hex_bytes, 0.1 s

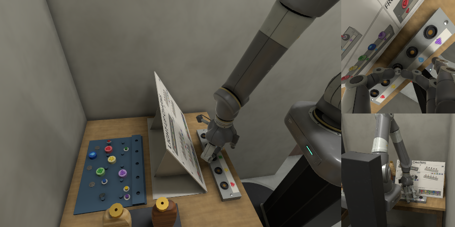R 195 590 458, 1 100 0, 70 0 72, 12, tips 0 -20 158, 30 95 177, 0 16 160, -30 100 174. Base. Camera 1451, 3 64 77, 100 -4 0

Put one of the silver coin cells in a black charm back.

7FE802826800800800FFF800800800800800800800813812800800800800800800
